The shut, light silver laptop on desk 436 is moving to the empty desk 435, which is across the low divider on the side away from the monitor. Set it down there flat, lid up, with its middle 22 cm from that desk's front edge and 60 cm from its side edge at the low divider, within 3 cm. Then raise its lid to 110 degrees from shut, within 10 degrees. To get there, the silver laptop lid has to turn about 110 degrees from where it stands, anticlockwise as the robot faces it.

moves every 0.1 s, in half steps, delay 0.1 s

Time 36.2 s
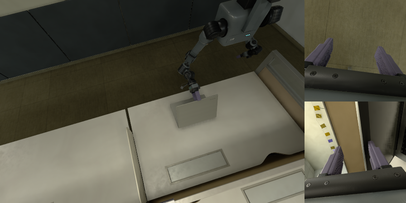C562 R562749374525535410491594533056e565760502 L718812544487585551597500525094e689725587

R526472411e494502409
R525480408e504500411
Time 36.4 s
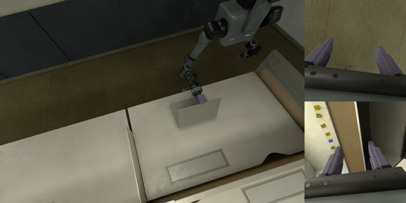C562 R565746364525535410490594533056e562760492 L718812544487585551597500525094e689725587

R527490409e508498416
R525498408
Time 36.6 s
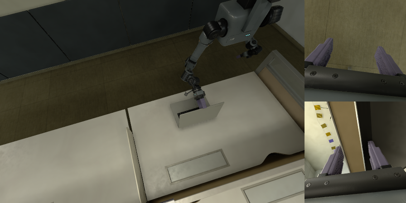C562 R568744354525534410491594533056e562760482 L718812544487585551597500525094e689725587

R526506411
R523510422
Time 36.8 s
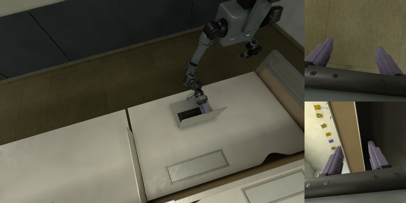C562 R571744344525534410491594533056e563759473 L718812544487585551597500525094e689725587

R518514438
R511514457
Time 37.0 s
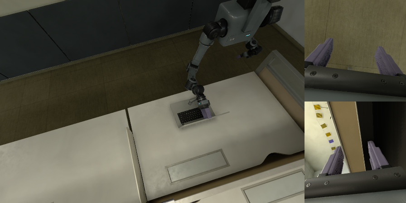C562 R573745336525534410490594533056e564758466 L718812543487585551597500525094e689725587

R509510471
R504506486e511500490
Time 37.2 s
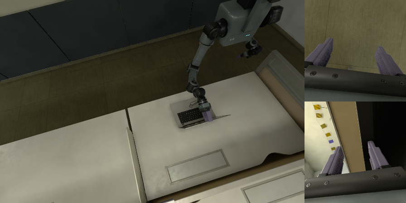C562 R574747332525534410490594533056e565757463 L718812543487585551597500525094e689725587

R502502496
hold
